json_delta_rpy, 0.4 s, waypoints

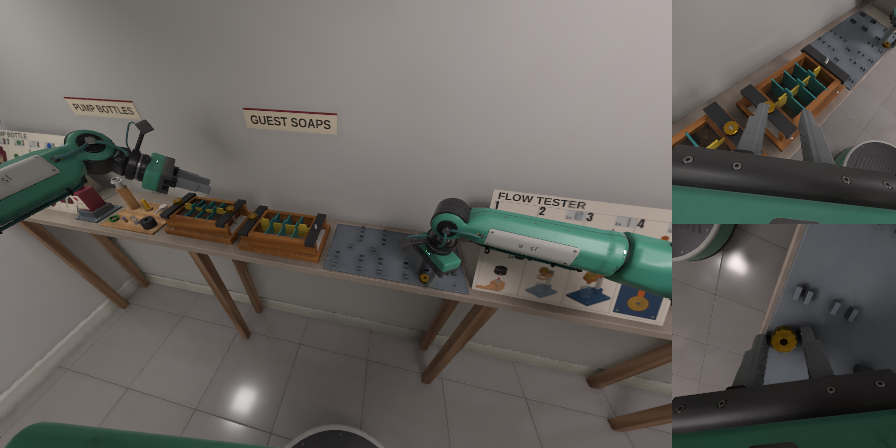R 538 -211 836, 0 0 -100, 92 40 0, 36. L 630 396 1043, 41 -71 -57, -87 -50 1, 33. Base. Camera 139 8 1352, 76 6 -65, 8 -100 0

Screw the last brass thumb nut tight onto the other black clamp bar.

{"right": {"position": {"x": 0.0, "y": -0.4, "z": 0.3}, "grip": 0.00}, "left": {"position": {"x": 0.1, "y": 0.1, "z": 0.0}}, "base": {"forward": 0.0, "left": -0.1, "turn_left": 0.0}}
